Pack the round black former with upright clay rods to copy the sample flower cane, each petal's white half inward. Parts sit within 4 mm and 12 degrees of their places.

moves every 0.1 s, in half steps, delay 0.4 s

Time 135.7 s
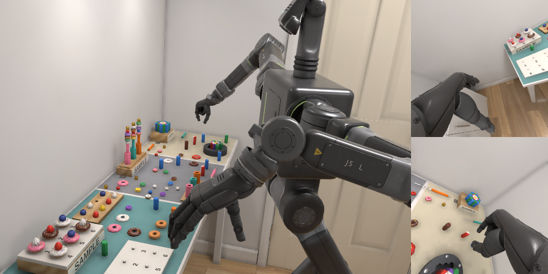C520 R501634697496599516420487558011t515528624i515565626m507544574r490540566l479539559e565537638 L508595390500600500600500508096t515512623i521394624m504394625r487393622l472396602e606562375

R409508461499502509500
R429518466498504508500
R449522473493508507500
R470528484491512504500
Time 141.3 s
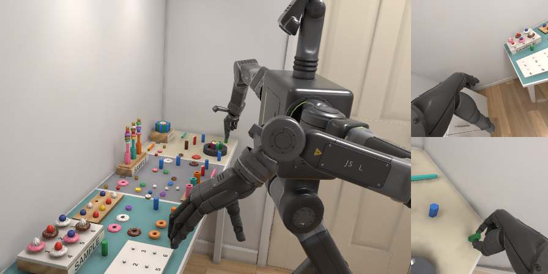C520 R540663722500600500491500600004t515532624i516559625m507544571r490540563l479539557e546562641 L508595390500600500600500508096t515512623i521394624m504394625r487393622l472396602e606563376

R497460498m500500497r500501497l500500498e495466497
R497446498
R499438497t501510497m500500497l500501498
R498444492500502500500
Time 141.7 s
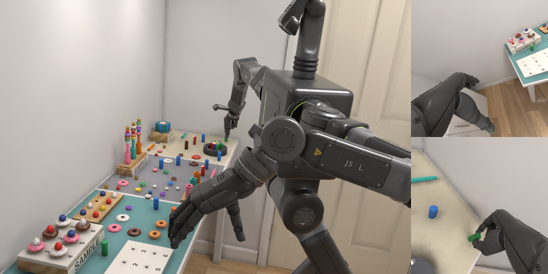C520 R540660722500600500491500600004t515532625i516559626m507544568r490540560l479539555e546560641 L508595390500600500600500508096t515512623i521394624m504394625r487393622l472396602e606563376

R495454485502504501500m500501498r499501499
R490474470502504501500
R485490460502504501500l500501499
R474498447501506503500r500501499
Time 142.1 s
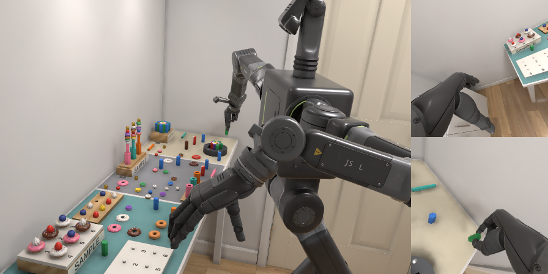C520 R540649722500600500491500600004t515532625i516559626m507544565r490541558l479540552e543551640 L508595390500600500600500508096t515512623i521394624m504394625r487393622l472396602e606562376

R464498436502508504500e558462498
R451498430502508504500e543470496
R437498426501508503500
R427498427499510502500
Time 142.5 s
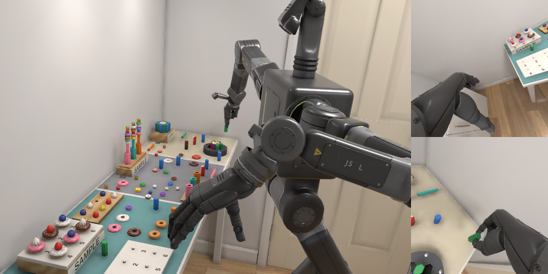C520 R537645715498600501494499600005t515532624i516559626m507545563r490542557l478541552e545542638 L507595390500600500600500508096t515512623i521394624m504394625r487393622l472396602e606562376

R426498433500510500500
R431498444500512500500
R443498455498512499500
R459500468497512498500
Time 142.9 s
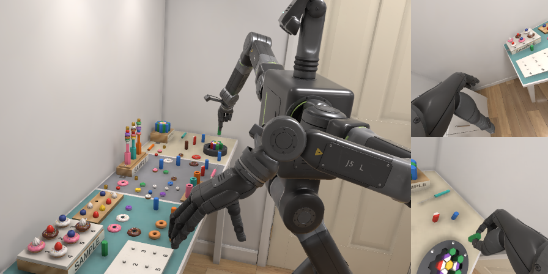C520 R525645699496600503501497600005t515532624i516559626m507545563r490542556l478541551e553534637 L508595390500600500600500508096t515512623i521394624m504394625r487393622l472396602e606563375

R478500479497514498500
R495500485497514498500
R510498492498514496500
R518496494498510496500
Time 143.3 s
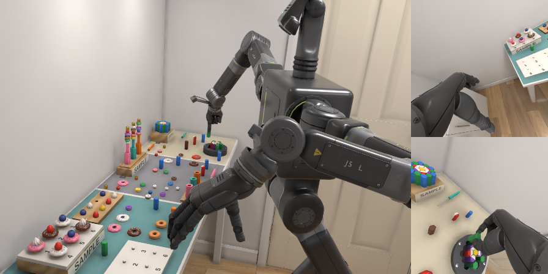C520 R514645690497600503509498600005t515532624i516559626m507545563r490542556l478541551e552535637 L507595390500600500600500508096t515512623i521394624m504394625r487393622l472396602e606563376

R518496497497508498500
R511498497
R503500499
R498504499
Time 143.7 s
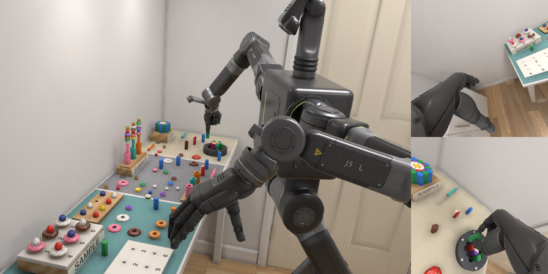C520 R514645688499600501519499598005t515532624i516559626m507545563r490542556l478541551e552536638 L508595390500600500600500508096t515512623i521394624m504394625r487393622l472396602e606563376

R498510499
R498512499
hold
hold
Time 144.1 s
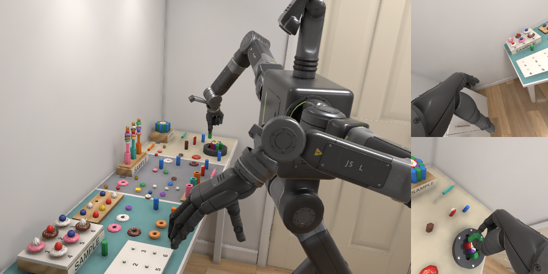C520 R516645687500600499521501598005t515532624i516559626m507545563r490542556l478541551e552535637 L508595390500600500600500508096t515512623i521394624m504394625r487393622l472396602e606563376

hold
R500504500500508500500
R502512501497514501500
R502516501497512501500
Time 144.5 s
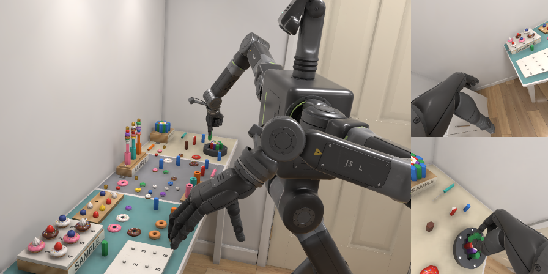C520 R516647687500600499521501598005t515532624i516559626m507545563r490542556l478541551e552537638 L508595390500600500600500508096t515512623i521394624m504394625r487393622l472396602e606563376

R500516500
R500516500
R501518498
R501516498
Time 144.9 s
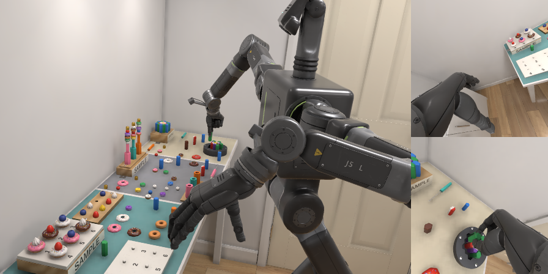C520 R517649688499600498527502596005t515532624i516559626m507545563r490542556l478541551e552539638 L508595390500600500600500508096t515512623i521394624m504394625r487393622l472396602e606563376

R501516498
R499518497
R498520499
R496520500
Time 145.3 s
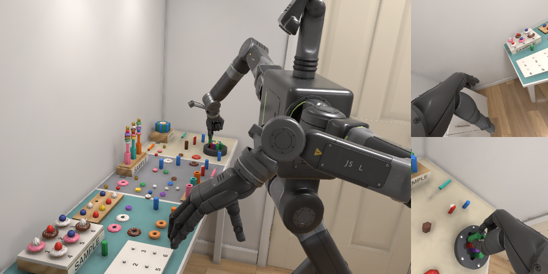C520 R517653688499600498528502596005t515532624i516559626m507545563r490542556l478541551e551542639 L508595390500600500600500508096t515512623i521394624m504394625r487393622l472396602e606563376

R497522498
R498518499
R498514499
R498508499
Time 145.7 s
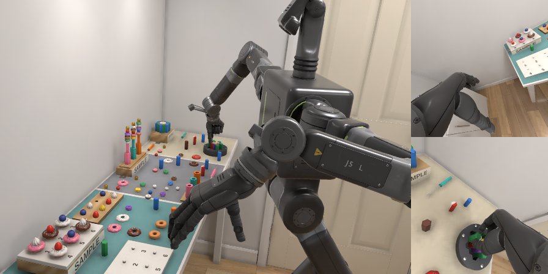C520 R517657688499600498528502596005t515532624i516559626m507545563r490542556l478541551e551546640 L508595390500600500600500508096t515512623i521394624m504394625r487393622l472396602e606563376

hold
hold
hold
hold
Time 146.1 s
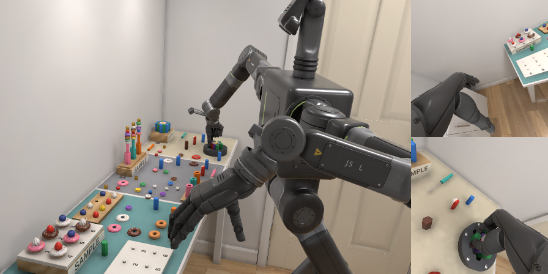C520 R517661688499600498528502596005t515532624i516559626m507545563r490542556l478541551e551550641 L508595390500600500600500508096t515512623i521394624m504394625r487393622l472396602e606563376

hold
R498500499
hold
hold
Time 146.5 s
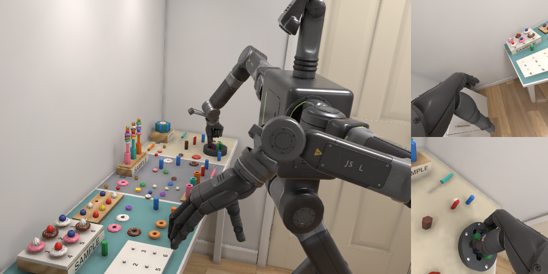C520 R517661688499600498528502596005t515532624i516559626m507545563r490542556l478541551e551550641 L508595390500600500600500508096t515512623i521394624m504394625r487393622l472396602e606563376

hold
Rt501505499i501495499
Rt501500500i500499500
Rt500499500i500501500
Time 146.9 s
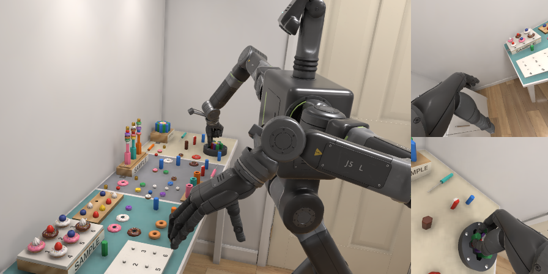C520 R517661688499600498528502596005t515532624i516559626m507545563r490542556l478541551e551550641 L508595390500600500600500508096t515512623i521394624m504394625r487393622l472396602e606563376

Rt500498500i500502500
Rt500498500i500502500
Rt500498500i499503500
Rt500497500i499505500m500498503r500500503l500499501
Rt500499500m500499504r500499504l501498505
Rm499499508r500497505l500499504
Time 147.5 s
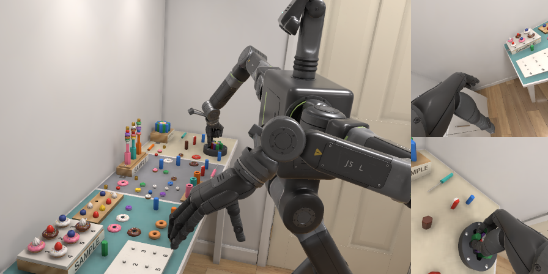C520 R517662688499600498528502596008t515530625i516560626m507545563r490542556l478541551e551550641 L508595390500600500600500508096t515512623i521394624m504394625r487393622l472396602e606563376

Rr500499505
Ri500500499m500501504r500500504l500500502
Ri500499499m500500502r500501503
R498492499m500500502r500500502
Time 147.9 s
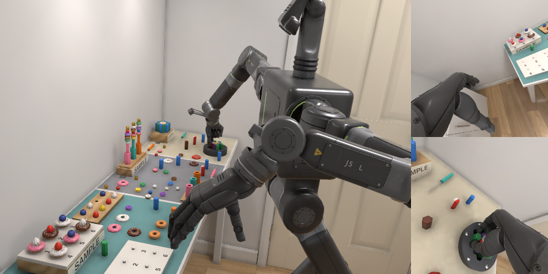C520 R517662688499600498528502596012t515528625i515565626m507544567r490541560l478540554e551550641 L508595390500600500600500508096t515512623i521394624m504394625r487393622l472396602e606563376

R498480499r500500502l500500502
R498460496500498500500m500500502
R495442492500496500500r500500501
R489442477499490502500l501500501
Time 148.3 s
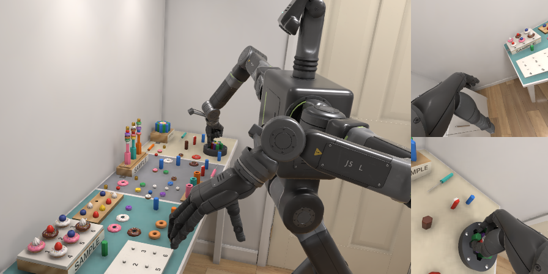C520 R517661688499600498528502596011t515528625i515565625m506543572r490541565l478540557e551550641 L508595390500600500600500508096t515512623i521394624m504394625r487393622l472396602e606563376

R482460453499480502500
R473478425501468503500
R463492400502456504500l500499501
R456498381502448504500
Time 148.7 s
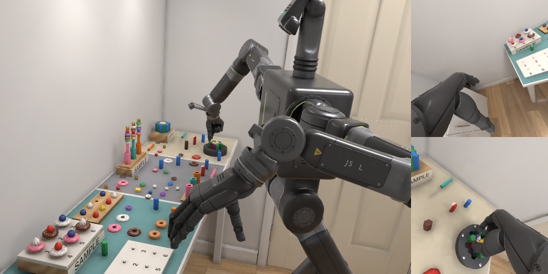C520 R517653687499600498527502596011t515528625i515565625m506543574r490541566l478540558e551543640 L508595390500600500600500508096t515512623i521394624m504394625r487393622l472396602e606563376

R452500372501442506500
R450500368503440507500e499504502
R450500368503440507500
R448500367504440505500
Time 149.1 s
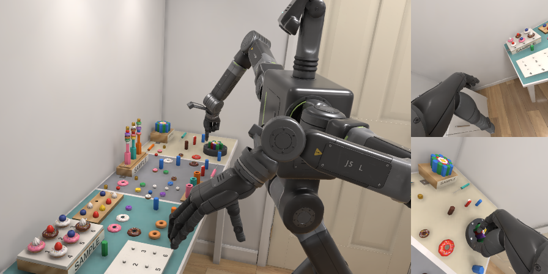C520 R511649670497600499501501600011t515528625i515565625m506543574r490540566l479539559e553535637 L508595390500600500600500508096t515512623i521394624m504394625r487393622l472396602e606563376

R449500370504442505500
R450500368504442505500
R450500368504440505500
R450500368504440505500
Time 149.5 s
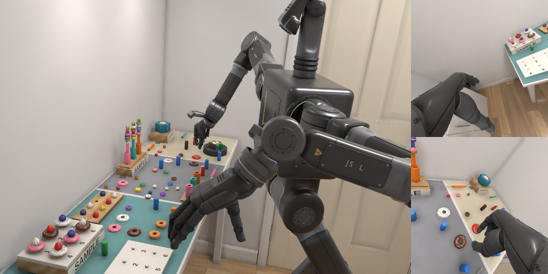C520 R501649642494600499459498591011t515528625i515565625m506543574r490540566l478539560e553536638 L508595390500600500600500508096t515512623i521394624m504394625r487393622l472396602e606562376

R450500368506440506500
R450500368506442506500
R450500371506442506500
R449500370509440505500
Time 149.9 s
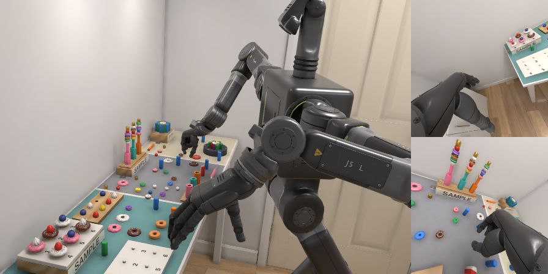C520 R490649614491600500424493565011t515528625i515565625m506543574r490540566l478539560e552547640 L508595390500600500600500508096t515512623i521394624m504394625r487393622l472396602e606562376

R450500368509440505500
R450500371509442505500
R451500369510442504500
R450500368510440504500
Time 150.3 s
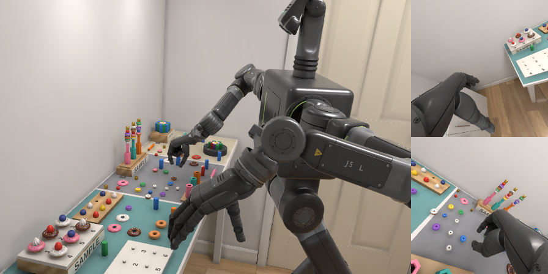C520 R480649587487599500405488527011t515528625i515565625m506543574r490540566l478539560e550569641 L508595390500600500600500508096t515512623i521394624m504394625r487393622l472396602e606562376

R451500369510440504500e423566438
R450500371511440505500e414550433
R450500371511440505500e410538426
R450500371511442505500e408524420
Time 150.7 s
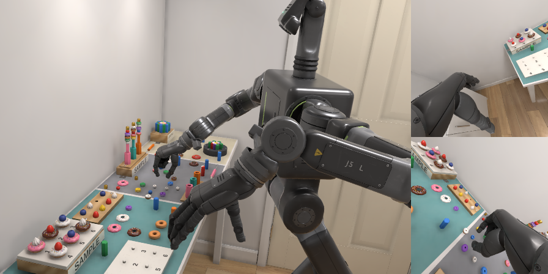C520 R469649559484599501402485484011t515528625i515565625m506543574r490540566l478539560e542595632 L508595390500600500600500508096t515512623i521394624m504394625r487393622l472396602e606562376

R452500372511442505500e407510415
R451500369512442503500e404498408
R450502371512442503500e407486400
R449502372512442503500
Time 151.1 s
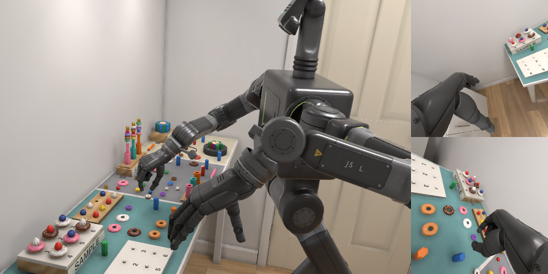C520 R459649531481598502419485444011t515528625i515565625m506543574r490540566l478539560e524607618 L508595390500600500600500508096t515512623i521394624m504394625r487393622l472396602e606563376

R451500374512444503500
R456504384512448503500
R461510403511456502500
R470518427508466502500
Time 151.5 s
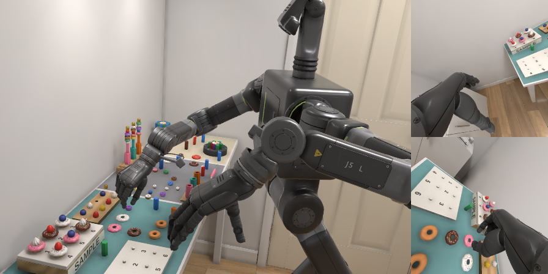C520 R449649503478597502450491414011t515528625i515565625m506543574r490540566l478539560e504607598 L507595389500600500600500508096t515512623i521394624m504394625r487393622l472396602e607563376

R481520455503478502500
R491518480502488501500
R496508495
R499502502
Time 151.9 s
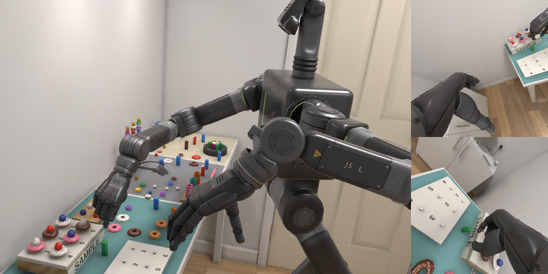C520 R439651477475597503486499401011t515528625i515565625m506543574r490540566l478539560e489600569 L507595389500600500600500508096t515512623i521394624m504394625r487393622l472396602e606563376

hold
hold
hold
hold
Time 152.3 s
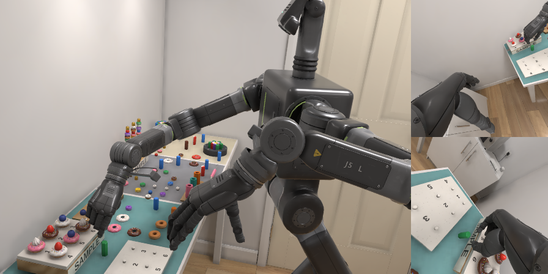C520 R438653474474597502492500400011t515528625i515565625m506543574r490540566l478539560e488600565 L507595390500600500600500508096t515512623i521394624m504394625r487393622l472396602e606563376

R501500506
hold
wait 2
R503498499t500498500i500503500
R505500496
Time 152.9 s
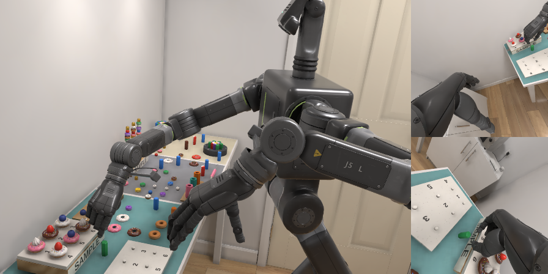C520 R438653474474597502491500400011t515528625i515565625m506543574r490540566l478539560e488600565 L507595389500600500600500508096t515512623i521394624m504394625r487393622l472396602e606563376

R506508494
R506518494
R505532496
R503540499
R501534503
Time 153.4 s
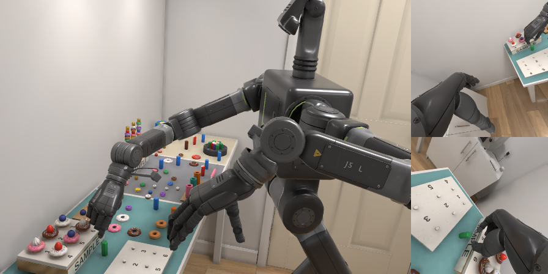C520 R439653474474597502491500400014t515527625i515567625m506543574r490540566l478539560e488600565 L507595389500600500600500508096t515512623i521394624m504394625r487393622l472396602e606563376

R498522503
R499510502
hold
R502498501
